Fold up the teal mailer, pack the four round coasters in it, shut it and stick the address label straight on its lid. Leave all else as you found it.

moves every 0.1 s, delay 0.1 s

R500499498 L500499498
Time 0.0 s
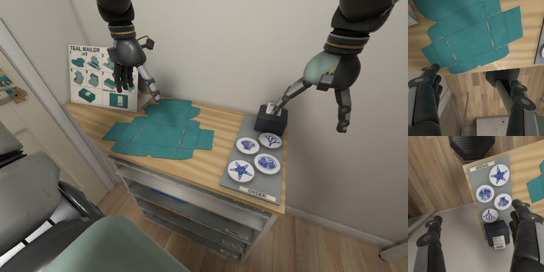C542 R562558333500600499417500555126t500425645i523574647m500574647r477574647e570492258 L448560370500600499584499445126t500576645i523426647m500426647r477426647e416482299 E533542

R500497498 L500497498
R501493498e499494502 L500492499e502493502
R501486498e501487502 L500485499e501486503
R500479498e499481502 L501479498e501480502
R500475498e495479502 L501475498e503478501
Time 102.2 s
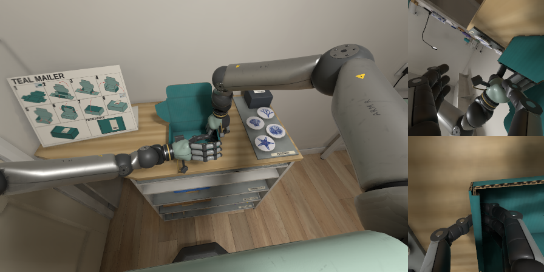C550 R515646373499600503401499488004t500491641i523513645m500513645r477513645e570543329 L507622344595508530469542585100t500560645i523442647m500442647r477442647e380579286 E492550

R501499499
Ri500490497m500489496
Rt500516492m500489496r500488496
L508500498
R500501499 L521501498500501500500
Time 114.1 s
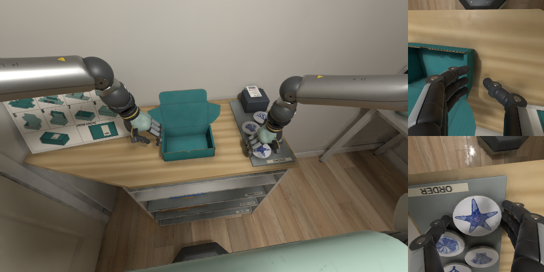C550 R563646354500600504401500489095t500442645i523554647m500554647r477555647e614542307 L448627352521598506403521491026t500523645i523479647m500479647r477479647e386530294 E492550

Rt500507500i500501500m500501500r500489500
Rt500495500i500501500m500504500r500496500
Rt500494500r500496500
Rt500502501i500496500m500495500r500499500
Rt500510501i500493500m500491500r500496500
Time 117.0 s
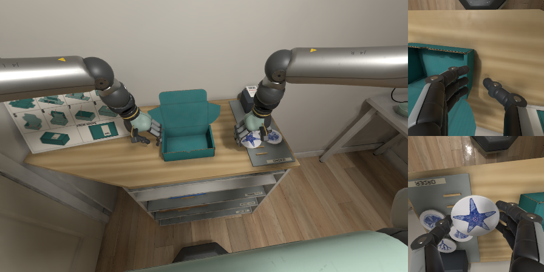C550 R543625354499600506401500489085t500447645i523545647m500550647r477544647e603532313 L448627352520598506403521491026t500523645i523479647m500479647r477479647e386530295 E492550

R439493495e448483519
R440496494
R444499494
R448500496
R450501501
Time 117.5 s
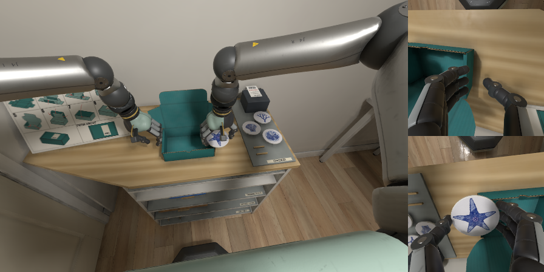C550 R510622352499600508401500489085t500447645i523545647m500550647r477544647e576526324 L448627352521598506403521491026t500523645i523479647m500479647r477479647e387530294 E492550

R452502507e451503506
R455504516
R462508524
R480522517500500500500
R494535507499500500500
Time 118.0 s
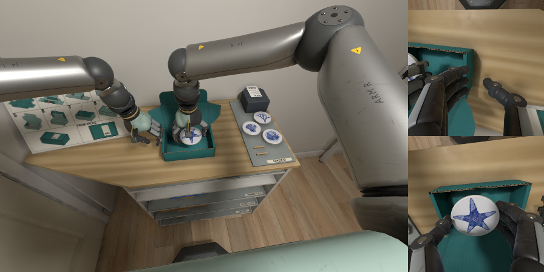C550 R485625359499600508401500489085t500447645i523545647m500550647r477544647e551529327 L448627352521598506403521491026t500523645i523479647m500479647r477479647e387530294 E492550

R502541501
R503540500499500500500
R501530499
R501519498
R501508499
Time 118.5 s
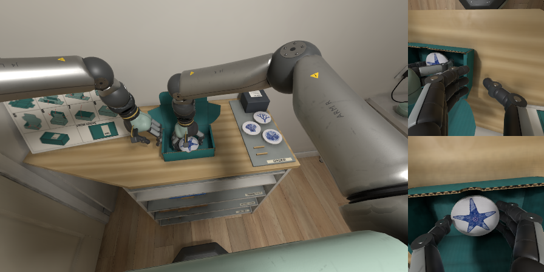C550 R483645361500600505401501489085t500447645i523545647m500550647r477544647e544542329 L448627352521598506403521491026t500523645i523479647m500479647r477479647e387530294 E492550

R502502499i500499501
R502502499500500500500
hold
Rt500510500m500492500r500495499
R501502499t500503500i500499500m500497500r500498500
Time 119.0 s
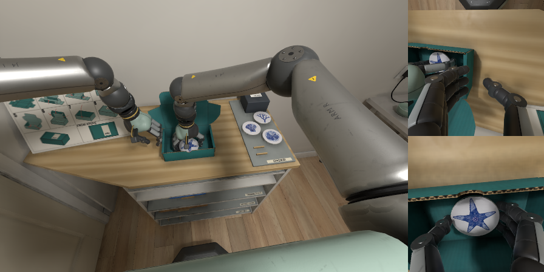C550 R483647361499600505401499489085t500447645i523545646m500550647r477544647e545544329 L448627352521598506403521491026t500523645i523479647m500479647r477479647e387530295 E492550

Rt500499500i500501500m500501500r500501500
hold
Ri500502500m500501500r500501500
Rt500499500i500503500m500501500r500501500
Rt500497500i500505501m500503500r500503500
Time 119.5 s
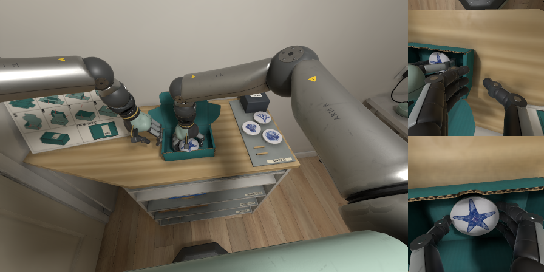C550 R483647361499600505401499489088t500445645i523544646m500551646r477545647e545544329 L448627352521598506403521491026t500523645i523479647m500479647r477479647e387530295 E492550

Rt500494500i500512501m500506500r500509500
Rt500491499i500516500m500509500r500513500
Rt500491500i500519500m500511500r500514500
Rt500495500i500521499m500507500
Ri500519498m500503500
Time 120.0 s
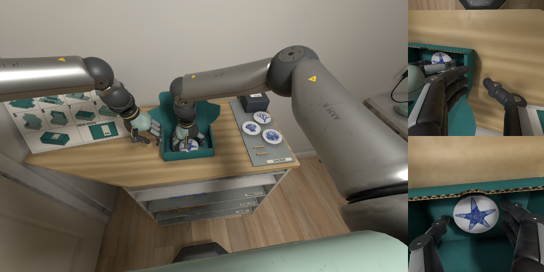C550 R483647361499600505401499489104t500438645i523555646m500560647r477557647e545544329 L448627352521598506403521491026t500523645i523479647m500479647r477479647e387530295 E492550

R501501498i500513498
Ri500499501m500499500
Rt500501500i500492502
Ri500490502
R502497498i500496501
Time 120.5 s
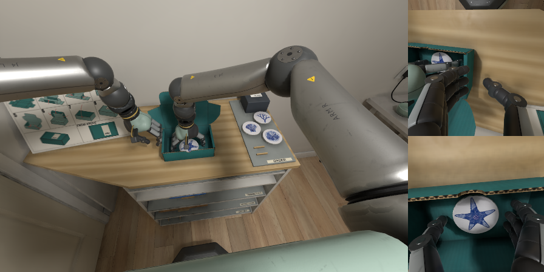C550 R483647361500600505401500489111t500434645i523569646m500563647r477562647e544544329 L448627352521598506403521491026t500523645i523479647m500479647r477479647e387530294 E492550

R503475495501500501500t500501501
R504452491502500501500t500505501i500498501m500497500r500498500
R512444485502500500500t500510502i500495501m500495501r500495501
R523449480502500500500t500501500i500497500m500501500r500501500e530466494
R539465482m500502500e539466491
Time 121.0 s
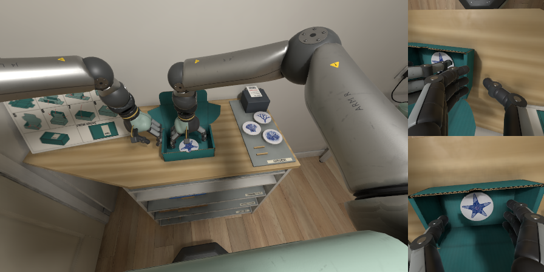C550 R485631357499600507401500489104t500438646i523564647m500560647r477560647e551534328 L448627352521598506403521491026t500523645i523479647m500479647r477479647e387530294 E492550

R552482486r500503499e548475490
R560495493t500497499
R561503501
R562504514
R562501525498500499500e540503488
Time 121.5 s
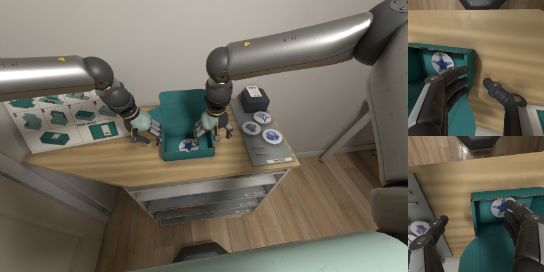C550 R512622352499600509401500489107t500437645i523562647m500562647r477562647e578524323 L448627352521598506403521491026t500523645i523479647m500479647r477479647e387530294 E492550

R559502531e531506490
R557505534498500499500e524511493
R557510537498500499500e514512497
R553513541499500499500
R545519546
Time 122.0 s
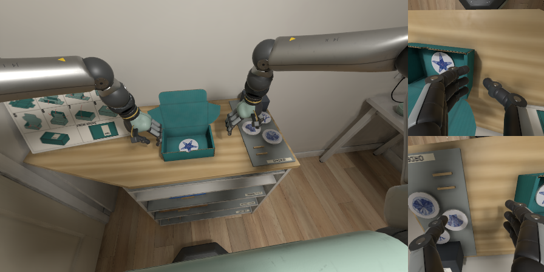C550 R544625369499600504401499489108t500436645i523562647m500562647r477562646e595528317 L448627352521598506403521491026t500523645i523479647m500479647r477479647e386530294 E492550

R537523545500500499500
R520515527
R505504508
hold
hold
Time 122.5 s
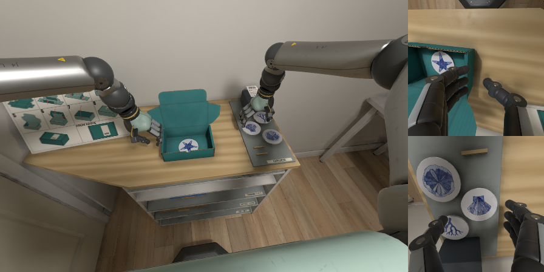C550 R560634386499600503401499489108t500436645i523562647m500562647r477562646e592535320 L448627352521598505403521491026t500523645i523479647m500479647r477479647e386530294 E492550

hold
hold
hold
R499500499
hold
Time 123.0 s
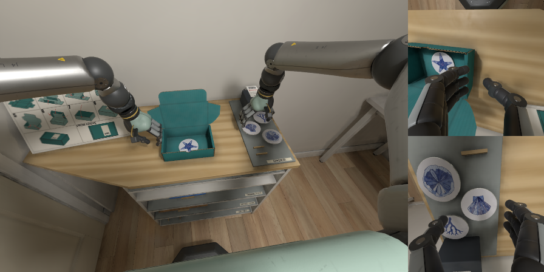C550 R560633386499600504401500489108t500436645i523562647m500562647r477562646e592535320 L448627352521598506403521491026t500523645i523479647m500479647r477479647e386530294 E492550

hold
hold
R498507498
R497514498
R497518498
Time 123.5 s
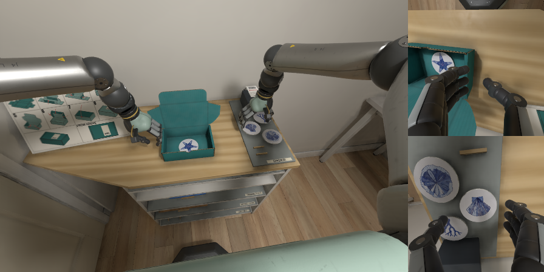C550 R559636386499600504401500489108t500436645i523562647m500562647r477562646e591535321 L448627352521598506403521491026t500523645i523479647m500479647r477479647e386530294 E492550

R497517498
R498517497
R499516498500500500500
R500509498
hold
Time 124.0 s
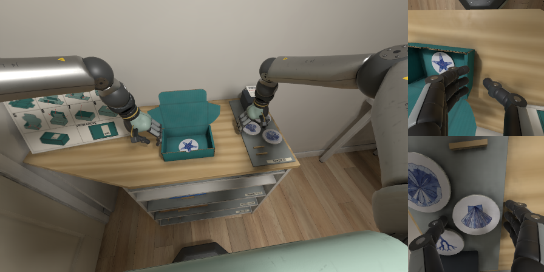C550 R558645386500600503401500489108t500436645i523562647m500562647r477562646e590541322 L448627352521598506403521491026t500523645i523479647m500479647r477479647e386530294 E492550

R500499499
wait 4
R500498498
hold
hold
hold
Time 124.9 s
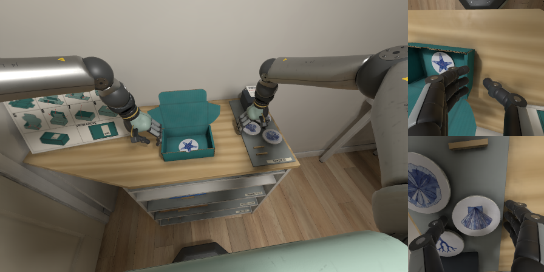C550 R558645386499600504401500489108t500436645i523562647m500562647r477562646e590541322 L448627352521598506403521491026t500523645i523479647m500479647r477479647e386530294 E492550

Rt500505500i500497500m500497500r500496500
Rt500508500i500494500m500494500r500493500
Rt500511500i500491500m500491500r500490500
Rt500510500i500489500m500489500r500489500
Ri500489500m500488500r500488500
Rt500505500i500490500m500497500r500495500
R501499499t500493500i500501500m500502500r500495500
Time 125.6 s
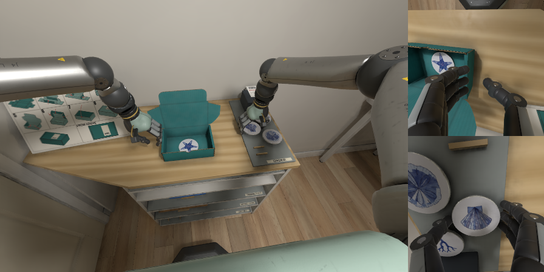C550 R558645386499600503401500489087t500447645i523552647m500551647r477549646e590541322 L448627352521598506403521491026t500523645i523479647m500479647r477479647e386530294 E492550

Rt500498500i500499500m500498500r500499500
Rt500504501i500496500m500495500r500496500
Rt500512501i500492500m500492500r500494500
Rt500513501m500492500
Rt500514500i500488500m500489500r500492500
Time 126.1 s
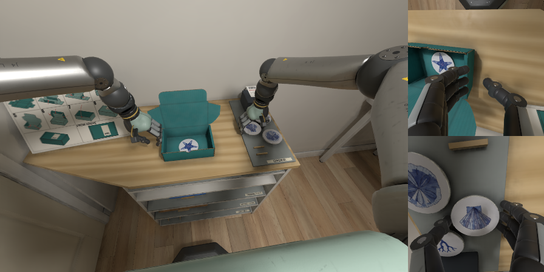C550 R558645386499600503401500489087t500446645i523553647m500550647r477545646e590541322 L448627352521598506403521491026t500523645i523479647m500479647r477479647e387530294 E492550

Rr500491500
hold
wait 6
R502495499
R502488499
R500482499
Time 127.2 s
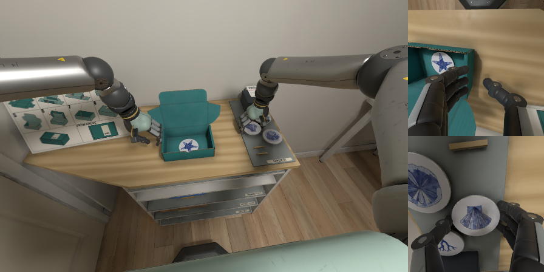C550 R559644386500600503401500489085t500448645i523545647m500550646r477544647e590541322 L448627352521598506403521491026t500523645i523479647m500479647r477479647e387530294 E492550

R499481498i500497500
R499486498
R499492499
hold
hold
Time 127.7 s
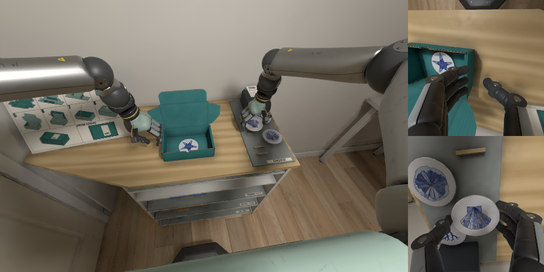C550 R558638386499600504401500489085t500447645i523545647m500550647r477544647e591538321 L448627352521598506403521491026t500523645i523479647m500479647r477479647e387530294 E492550

hold
R488483487
R475468475501500500500
R466467466502500500500
R464478462
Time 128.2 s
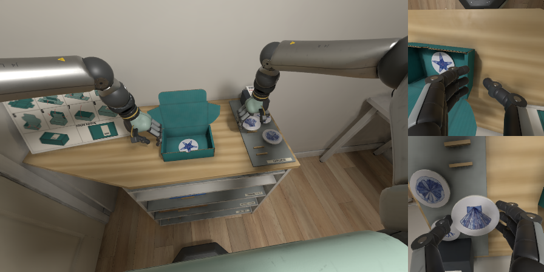C550 R551630379500600505401500489085t500447645i523545647m500550647r477544647e593534319 L448627352521598506403521491026t500523645i523479647m500479647r477479647e386530294 E492550

R461485461501500501500e496490499
R459488461501500501500e492490501
R458491463501500501500e486494505
R454493466501500501500e479496508
R452497471e469499512
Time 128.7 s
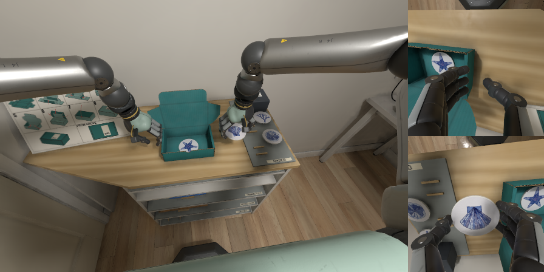C550 R529623359499600508401500489085t500447645i523545647m500550647r477544647e592528319 L448627352521598506403521491026t500523645i523479647m500479647r477479647e387530294 E492550

R449499476500500500500e463498513
R449499486
R449500494
R449501500500500501500
R450502507
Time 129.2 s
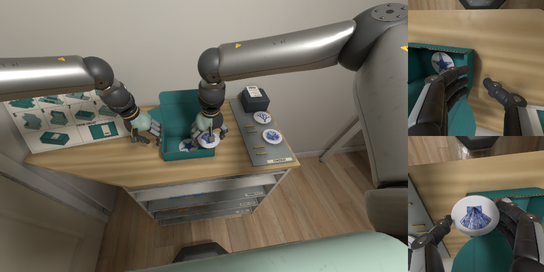C550 R501623352500600508401501489085t500447645i523545647m500550647r477544647e571527325 L448627352521598506403521491026t500523645i523479647m500479647r477479647e387530294 E492550

R456504517e450504503
R462508524e453507501
R478520518500500500500
R494533506499500500500
R502539501498500500500
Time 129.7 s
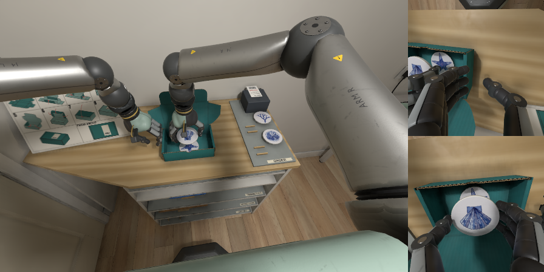C550 R482630360500600507401501489085t500447645i523545647m500550647r477544647e548532328 L448627352521598506403521491026t500523645i523479647m500479647r477479647e387530294 E492550

R503537500498500501500
R502530499
R501520498
R501508499
hold
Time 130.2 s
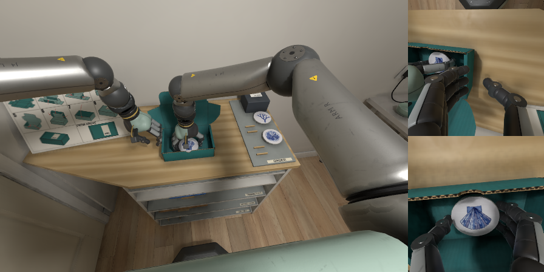C550 R482646361499600505401500489085t500447645i523545647m500550647r477544647e545544329 L448627352521598506403521491026t500523645i523479647m500479647r477479647e387530294 E492550

hold
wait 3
R502499499
hold
hold
hold
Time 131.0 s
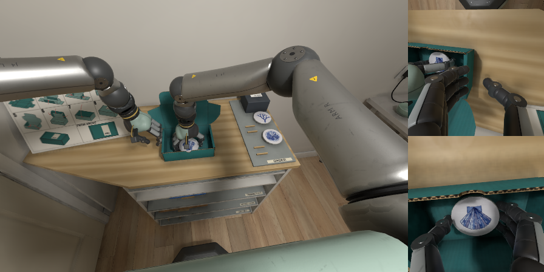C550 R483647361499600505401500489085t500447645i523545647m500550647r477544647e545544329 L448627352521598506403521491026t500523645i523479647m500479647r477479647e387530294 E492550

Rt500507500i500499500m500494500r500496500
Rt500499500i500499500m500500501r500500501
Ri500501500m500501500r500501500
Rm500501500
Rt500499500i500502500m500501500r500501500
Ri500502500m500501500r500501500
Rt500495500i500506500m500505500r500506500
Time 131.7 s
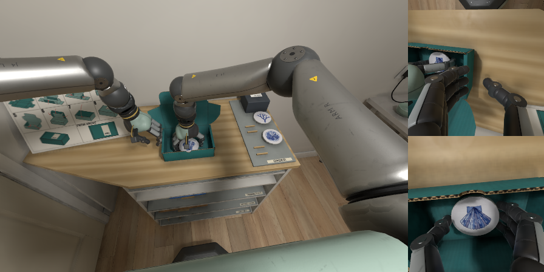C550 R483647361499600505401500489089t500445645i523546647m500551647r477545647e545544329 L448627352521598506403521491026t500523645i523479647m500479647r477479647e387530294 E492550

Rt500493500i500511500m500508500r500511500
Rt500492500i500513500m500510500r500514500
Rt500493500i500511500m500509500r500512500
Rm500505500
Rt500498500m500501500
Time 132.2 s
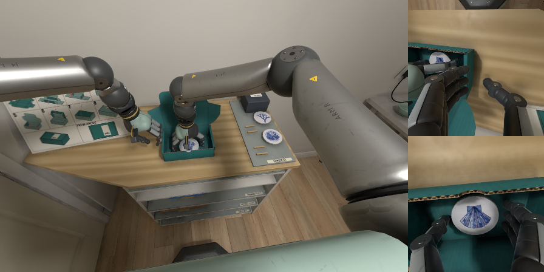C550 R483647361499600505401500489106t500438645i523559647m500561647r477559647e545544329 L448627352521598506403521491026t500523645i523479647m500479647r477479647e387530294 E492550

hold
hold
Rt500500499
hold
R502486497501500500500
R503462493502500500500r500500499
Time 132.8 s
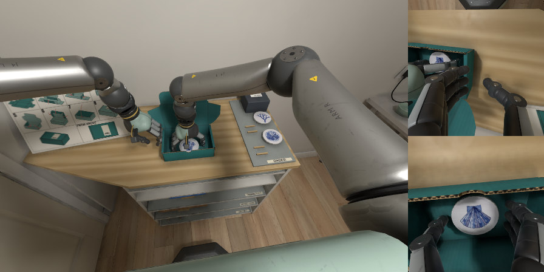C550 R483647361499600505401500489109t500436645i523561647m500563647r477562647e545544329 L448627352521598506403521491026t500523645i523479647m500479647r477479647e387530294 E492550

R508447488502500500500e516465496
R518448481502500500500
R531460481e535471494
R546475484e544473491
R555491490e549483490
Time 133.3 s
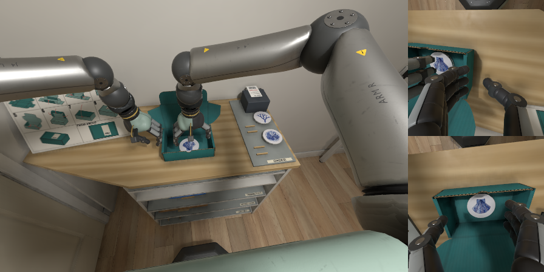C550 R491624354499600509401500489109t500436644i523561647m500563647r477562646e558528327 L448627352521598506403521491026t500523645i523479647m500479647r477479647e387530294 E492550

R559501497e550496491
R561503505e551501489
R562501514e547503487
R564500519499500499500e543504485
R565501521498500499500e540509485
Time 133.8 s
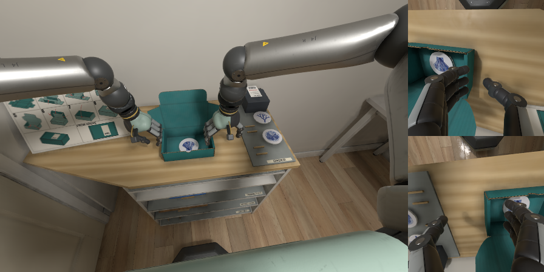C550 R522622354499600508401500489109t500436644i523561647m500563647r477562646e586524320 L448627352521598506403521491026t500523645i523479647m500479647r477479647e387530294 E492550

R564502521
R562504520499500499500
R563506520499500499500
R563508519499500499500
R560515517499501499500e514509492
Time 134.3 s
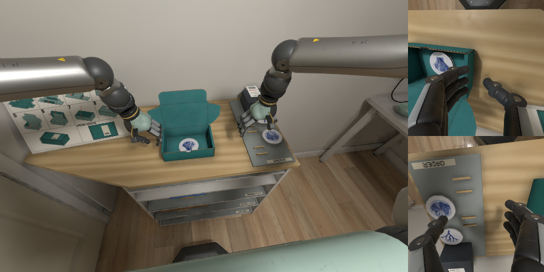C550 R557625366499600505401499489109t500436644i523561647m500563647r477562646e606529311 L448627352521598506403521491026t500523645i523479647m500479647r477479647e386530294 E492550

R559523517e510514496
R543520512500500499500e506514499
R519509504e501509502
hold
R498498498
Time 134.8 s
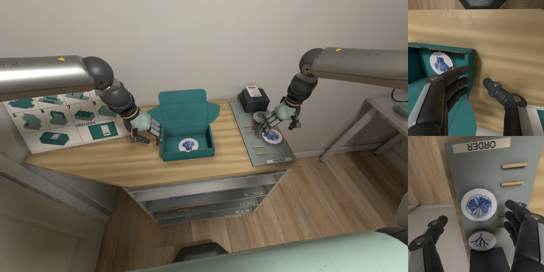C550 R582633373499600503401499489109t500436644i523561647m500563647r477562646e612535307 L447627352520598506403521491026t500523645i523479647m500479647r477479647e386530294 E492550

hold
R498503499
R497511499
R496516498e497515506
R496517498e498516505
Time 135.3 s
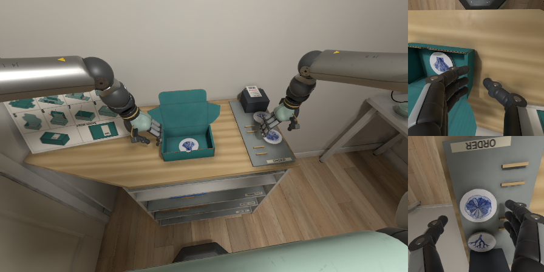C550 R581636373499600503401500489109t500436644i523561647m500563647r477562646e612536308 L448627352521598506403521491026t500523645i523479647m500479647r477479647e386530294 E492550

R497517498
R497516498
R498512498
R499505498
hold
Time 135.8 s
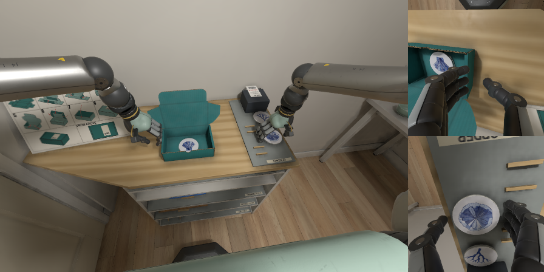C550 R580645372499600503401500489109t500436644i523561647m500563647r477562646e611542309 L448627352521598506403521491026t500523645i523479647m500479647r477479647e386530294 E492550

hold
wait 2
R498499499
Ri500501499
hold
hold
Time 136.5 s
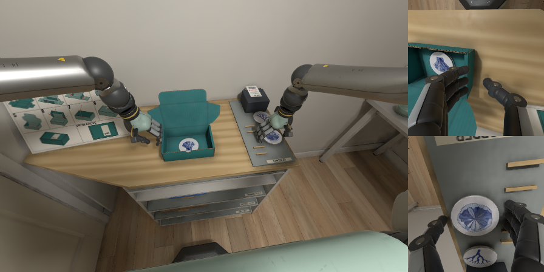C550 R579645372499600503401500489109t500436644i523561647m500563647r477562646e611542309 L448627352521598506403521491026t500523645i523479647m500479647r477479647e386530294 E492550

Rt500504500i500497500m500498499r500496500
Rt500508500i500493500m500494499r500492500
Rt500510500i500490500m500491499r500489500
Rt500510500i500489500m500490500r500489500
Rt500508500i500488500m500489500r500489500
Rt500502501i500494501m500494501r500494501
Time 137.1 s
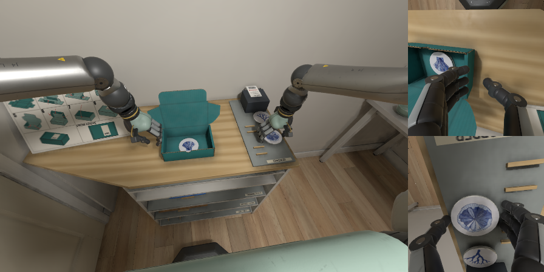C550 R579645372499600504401500489092t500444644i523553646m500554646r477552646e611542309 L448627352521598506403521491026t500523645i523479647m500479647r477479647e386530294 E492550

Rt500493500i500494500m500499500r500494500
Rt500499500i500499500m500497500r500499500
Rt500506501i500496500m500495500r500497500
Rt500517500i500491500m500489500r500492500
hold
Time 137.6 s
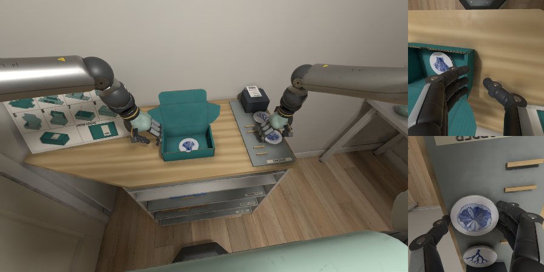C550 R579645372499600503401500489088t500444645i523546646m500549646r477544647e611542309 L448627352521598506403521491026t500523645i523479647m500479647r477479647e386530294 E492550

Rt500515500i500489500m500488500r500491500
Rm500487500r500490499
Ri500491500
Rt500515500r500491499
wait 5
R500496499
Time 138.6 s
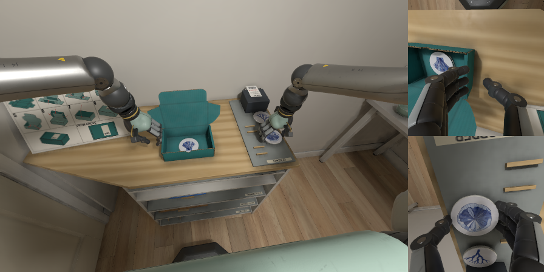C550 R579645372499600503401499489085t500446645i523543647m500548646r477542647e611542309 L448627352521598506403521491026t500523645i523479647m500479647r477479647e386530294 E492550

R500489499
R499483499
R499480499
R499484499
hold
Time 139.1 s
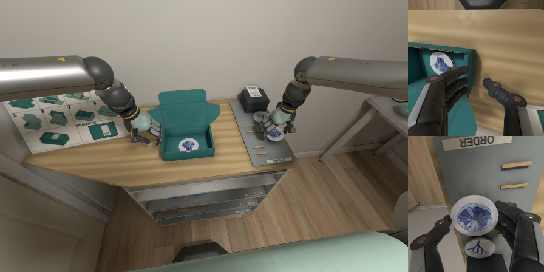C550 R579638372499600504401500489085t500446645i523542647m500548647r477542646e612540308 L448627352520598506403521491026t500523645i523479647m500479647r477479647e386530294 E492550

hold
hold
hold
R483483493
R465470487501500500500
